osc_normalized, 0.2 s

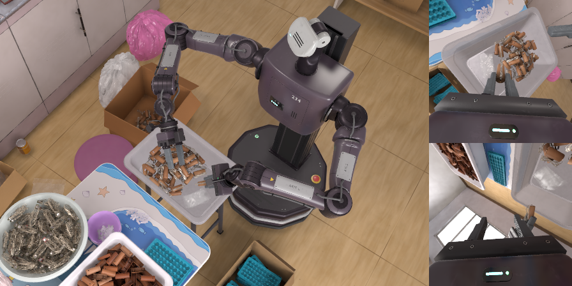R 542 -173 277, 48 69 -54, -76 2 -65, 60. L 488 -65 184, 12 -55 -83, -60 -71 38, 19. Camera 1114 388 1842, -40 -28 -87, -64 77 5

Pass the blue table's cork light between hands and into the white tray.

[0.001, -0.003, 0.001, 0.000, 0.000, 0.000, -0.09, -0.151, -0.079, -0.145, 0.184, -0.067, -0.081, 0.80]
